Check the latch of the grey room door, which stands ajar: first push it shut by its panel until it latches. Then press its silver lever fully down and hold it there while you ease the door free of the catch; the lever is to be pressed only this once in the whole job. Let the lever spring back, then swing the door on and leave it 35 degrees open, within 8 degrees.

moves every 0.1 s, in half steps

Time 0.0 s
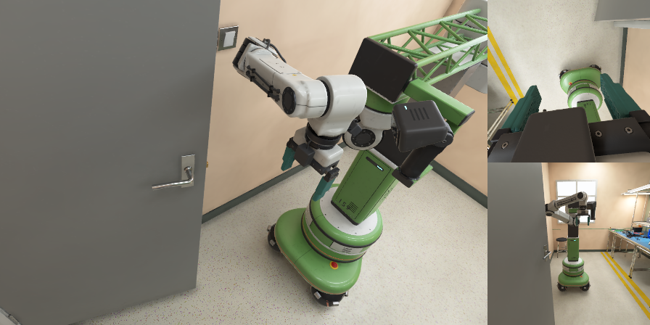C545 R553629364500600500440500580094e523595437

R500500500500500500460
R498500498490502498460
R496500494476506494460
R494500494466510491500
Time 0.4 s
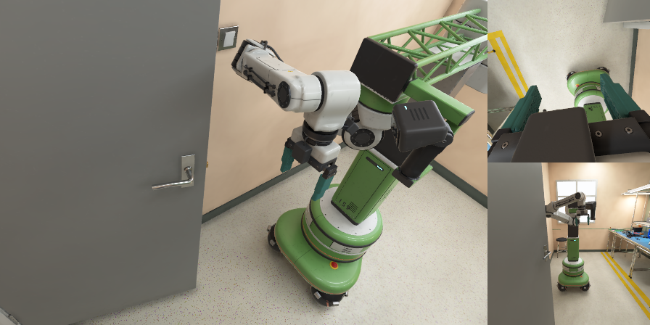C545 R552629363502599489443510581089e522598440

R494500492464510489500
R492500492462510489460
R492498490462510489460
R492498492464508489460
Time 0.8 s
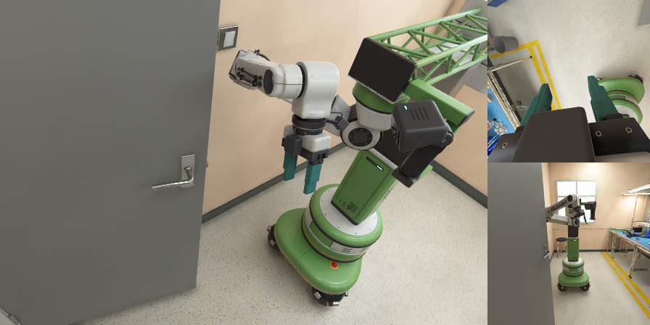C545 R551629362507594466449533580058e521610451

R492498492464508489460
R492498492462510489460
R492496492462510489461
R492496494464510489500
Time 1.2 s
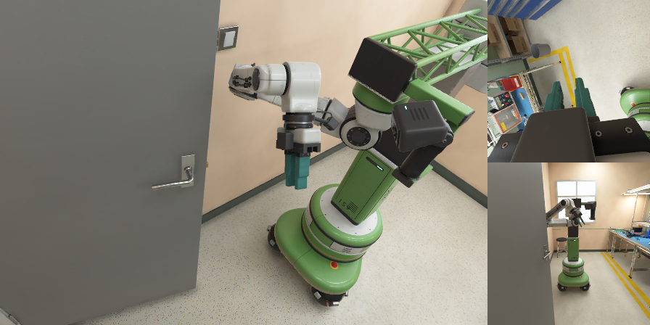C545 R549628360511581442458557571022e523626460

R492496494464510489500
R492494494464510489500
R490494494462508489500
R490494494462508491500
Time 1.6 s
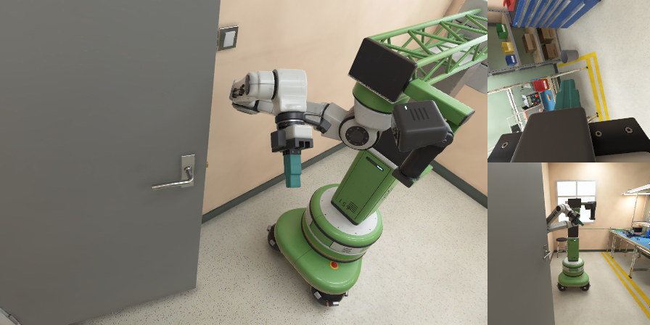C545 R547628358511561422467576555000e527644466

R490494496464510491500
R490494496464510489500
R490494496462510489500
R490494498462510489500e548594499
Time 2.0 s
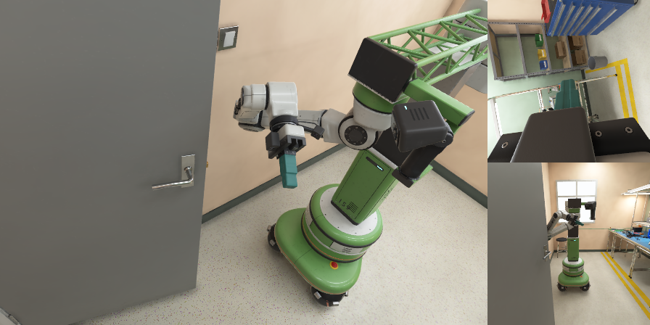C545 R545626357508534406477592532000e534664468

R490492498464510489500
R488492498464510489500
R490494498464508491500
R490494500464508491500
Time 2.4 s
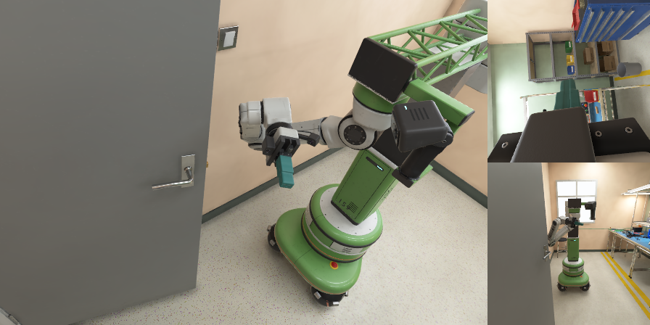C545 R542625357503508400485599508000e545684465

R488492502464510489500
R488492502462510489500
R488492502462510489500
R488494502464510489500
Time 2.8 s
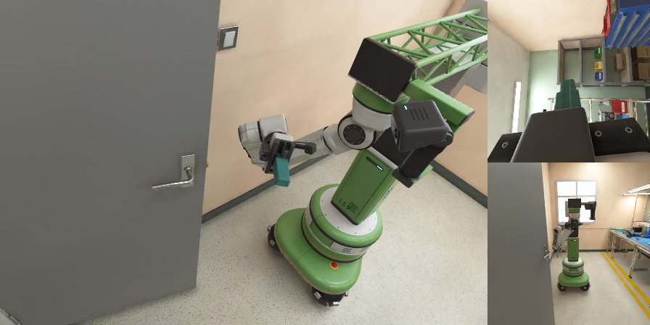C545 R540623357496481402492598482000e561703455

R488494502464510489500
R488494502464510489500
R488494504464510489500
R488494506464508489500
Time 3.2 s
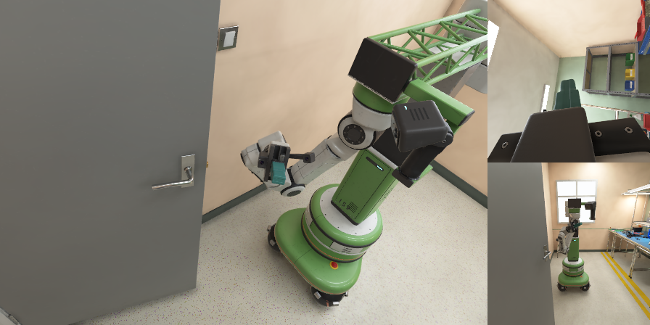C545 R537622358487457411497590457000e578715440

R488494506462508489500
R488496506462510489500
R488496506464510491500
R490496504472508494500
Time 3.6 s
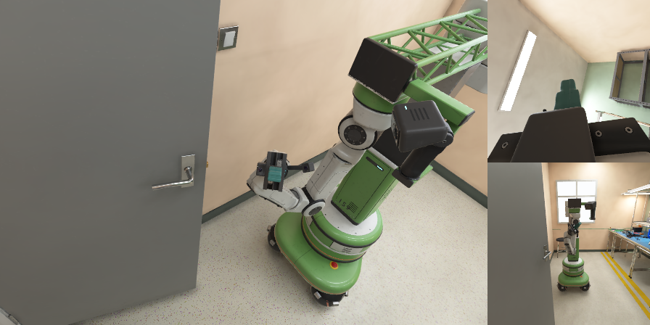C545 R535621359478437426499576435000e596721423

hold
hold
hold
R498498502498500498500
R478490502490498488500
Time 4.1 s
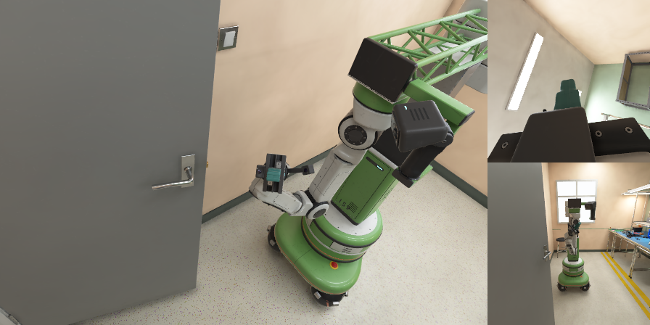C545 R534621359476434429499574432000e599721421

R458482503480496478500
R448480503476494472500
R450482503475494470500
R452484505475494470500
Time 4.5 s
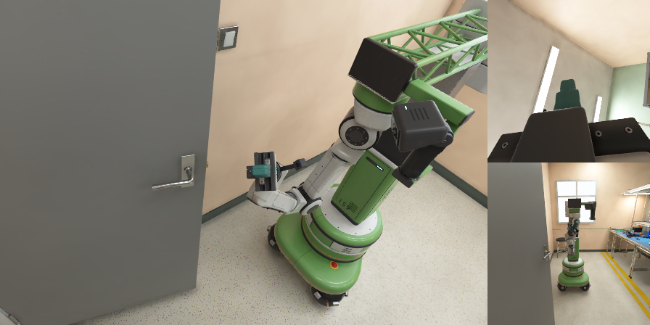C545 R525617360466429438515561422000e592720424

R454486505477492470500
R454488505477492470500
R456490507477494470500
R460494505477494470500
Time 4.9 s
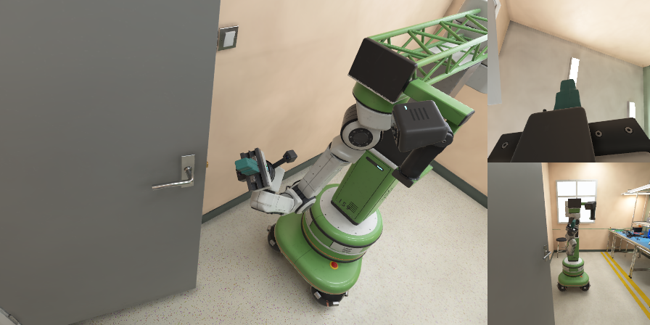C545 R515615361454428448530542414000e586719424

R464496507476494472500
R464498507476496472500
R464498509475496470500
R464500511475498470500
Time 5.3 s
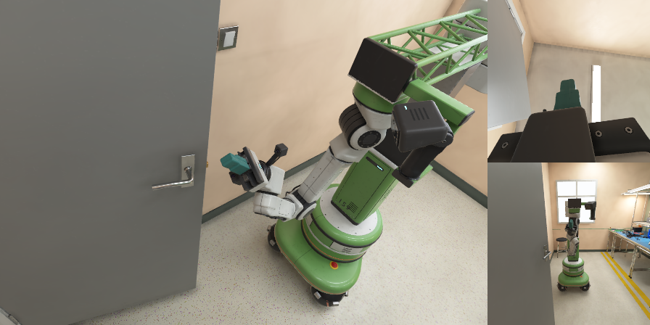C545 R507614363441431459541519411000e585719416

R466502511474500472500
R466504511472502472500
R468508511472504472500
R472510514472506474500
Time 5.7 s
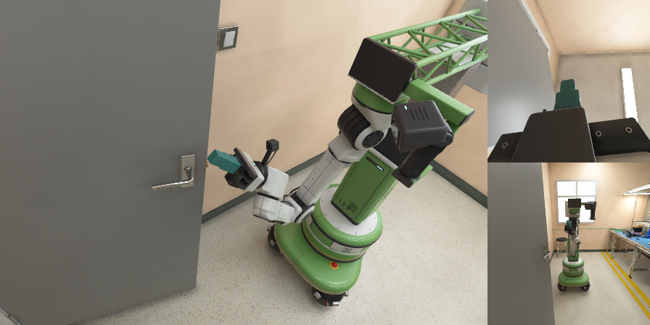C545 R500615365427438472541493409000e582717412

R474512514472510474500
R474516516474514474500
R476518516474516476500
R480520518474518478500
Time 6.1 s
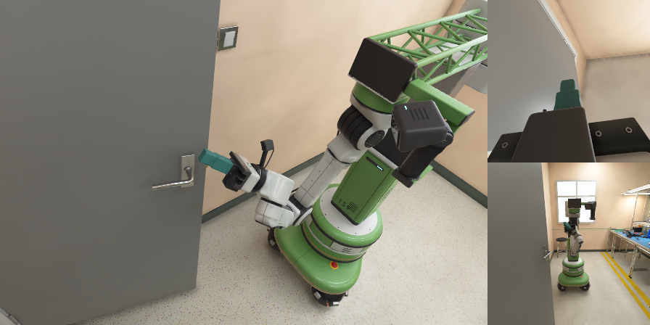C545 R494618368415449490530468410000e579715408

R484520518476522478500
R486524520476524478500
R488526520476524478500
R492528520478524478500
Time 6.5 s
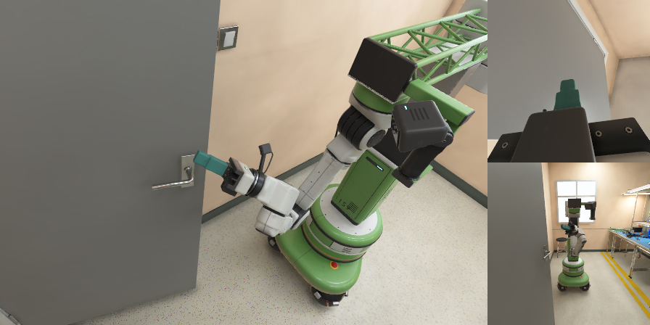C545 R491623372408463512509449414000e575713402

R494530518478524478500
R496530520478526480500
R498534520478526480500
R502536520478526480500
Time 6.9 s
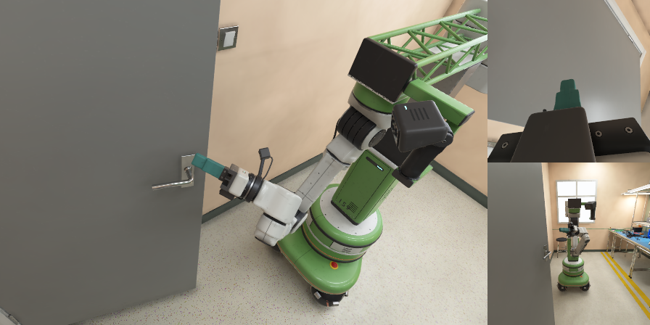C545 R490630376408480534485437424000e571709396

R504536520478526480500
R504540522476524478500
R506540522476524478500
R506528514484516486500
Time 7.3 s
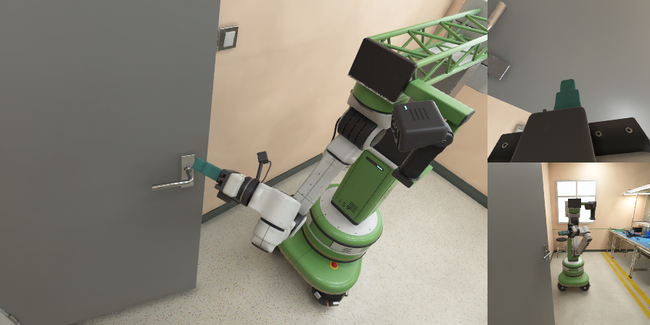C545 R491638381414501551463429440000e568705390

hold
hold
hold
R500500500
R500500500498500500500
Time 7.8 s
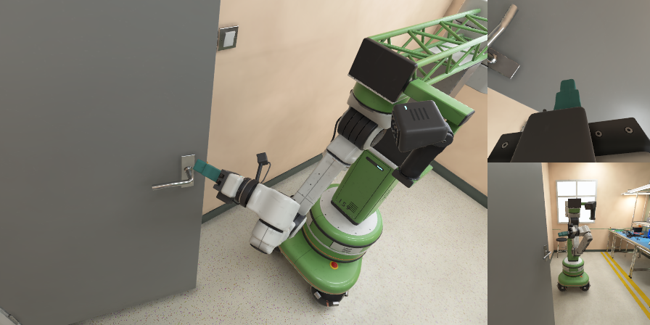C545 R491640381416505554460429442000e568705389

R480504490488502502500
R456508475474502506500
R439514467464502507500
R435514469462502509500
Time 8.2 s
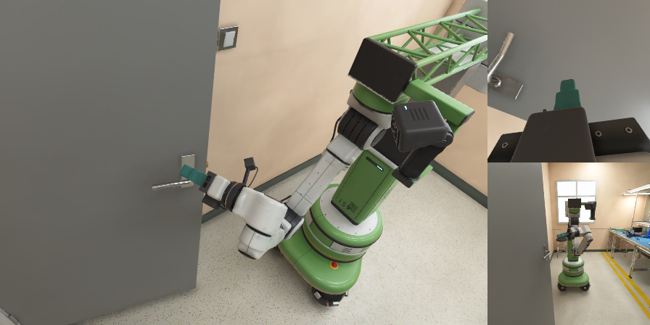C545 R483642377416510554462419455000e564701386

R432514473462502509500
R430514477462502509500
R428514483460502509500
R428514489460502509500
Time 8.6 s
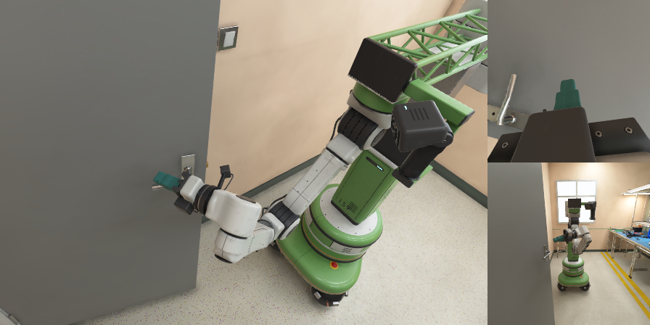C545 R469645372416519551467408480000e558694381

R428514495462502509500
R428512501462502509500
R428512511462502509500
R430510517462502509500
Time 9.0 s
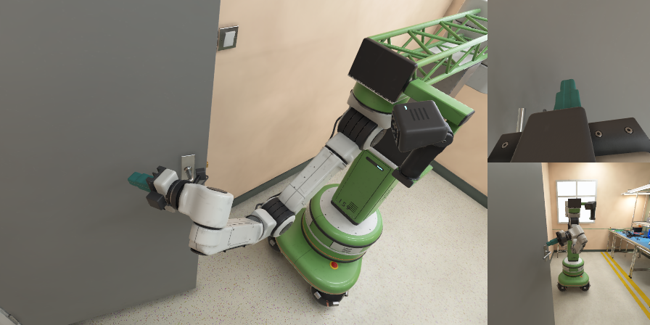C545 R452648373416528546474404511000e552688380

R432510525462500509500
R435508533462500509500
R441508543460502509500
R447506547462502509500
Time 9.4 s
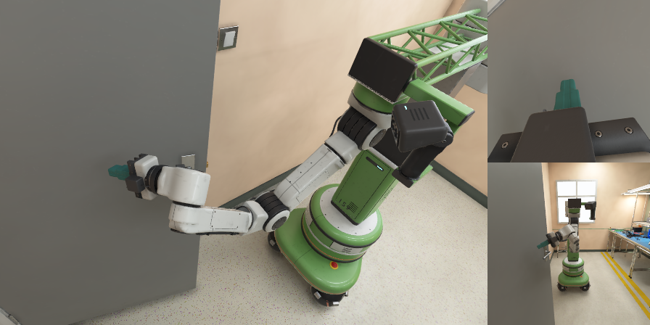C545 R438650380414534539481409538000e547685382

R455504553472502508500
R465500555484500504500
R477500550494502502500
R485498540498504500500
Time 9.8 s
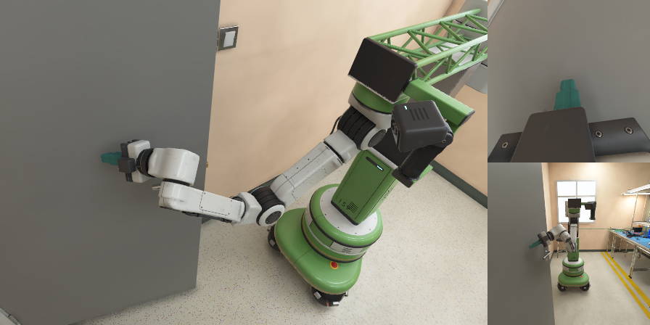C545 R432650391414535536485414548000e544684385

R489500530
R492500524498502500500
R492500528498504500500
R483500548498506500500e490492508
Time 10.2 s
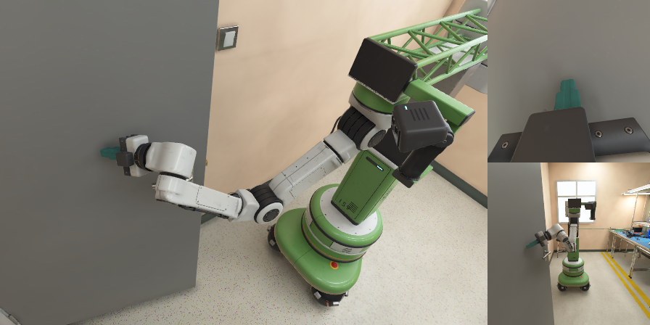C545 R430650396415536537485414549000e542683387

R432500633490510502500
R370500730480514506500
R366502732480514506500
R414504641
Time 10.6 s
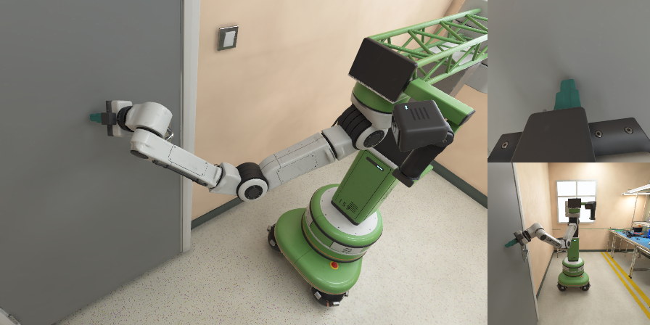C545 R413650429417539540491420559000e531673399

R502498498500500500510
R504498500500502500505
R506498494500500500500
R504500490
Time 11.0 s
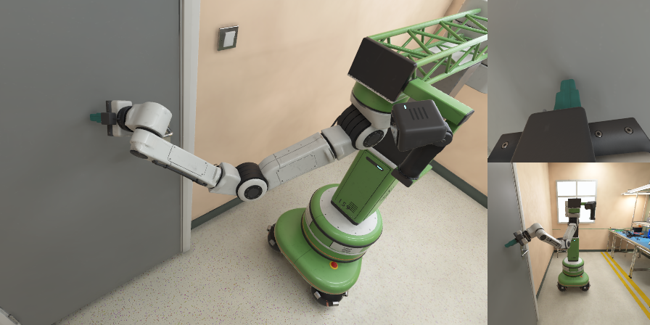C545 R413650428418539541491420559000e530673399

R502498494
R502498498500500500540
R516500486502500500540
R541506469504500498540
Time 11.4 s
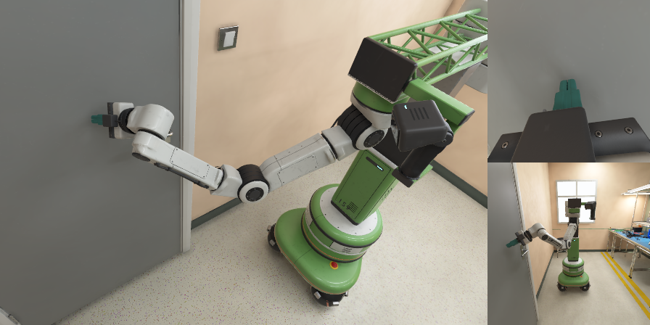C545 R416650425417539541491419558001e532674398

R565516465510502494540
R582526475518504490540
R590536494522506488534
R592544508524506486500
